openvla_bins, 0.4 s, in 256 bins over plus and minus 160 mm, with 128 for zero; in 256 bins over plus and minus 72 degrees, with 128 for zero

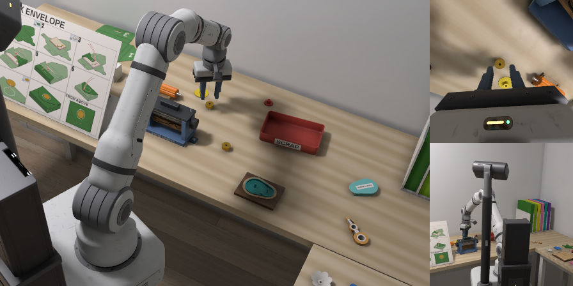R -17 -151 1786, -10 69 71, -97 9 -21, 34. Base. Camera 1205, 6 -71 -70

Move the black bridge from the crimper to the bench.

113 106 84 123 159 193 78 128 128 128
